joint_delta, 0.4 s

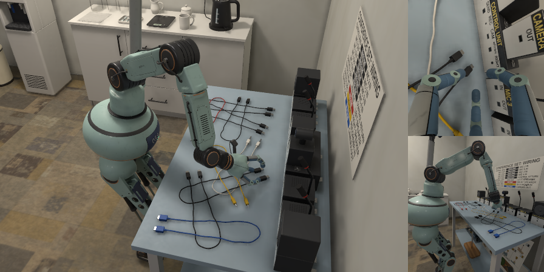R joints 33 48 106 99 53 -95, 545 -147 62, 68 46 -57, 72 -56 40, 46, tips 0 -31 147, 27 15 147, -27 15 147. Torso joints 286. Base. Camera 596 -1158 1027, -20 76 -62, 97 25 0

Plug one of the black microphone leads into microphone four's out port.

R468520478529482496482t500507499i492495499m508495499 B500500500
